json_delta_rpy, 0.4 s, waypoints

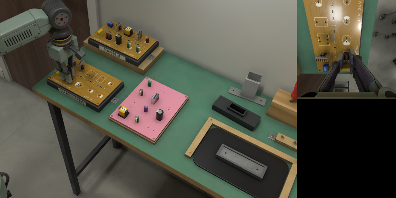R 660 317 915, 0 0 -100, -98 -22 0, 14. Camera 250 -435 1728, 49 45 -75, 71 -71 4

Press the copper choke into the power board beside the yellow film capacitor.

{"arm": {"position": {"x": 0.1, "y": 0.0, "z": 1.8}, "rotation": {"roll": 0.0, "pitch": 0.0, "yaw": -0.5}, "grip": 0.24}}
